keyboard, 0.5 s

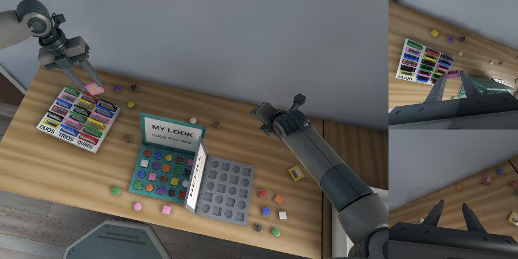R 299 822 381, 1 88 48, 74 31 -59, 58. L -289 770 462, 28 95 -14, 95 -24 21, 45. Camera 978, 7 93 37, 100 -7 0

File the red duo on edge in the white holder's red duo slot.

R> d97 f54 w16 k5 e3 l8 L> a86 f38 w23 i8 e17 j7 x6
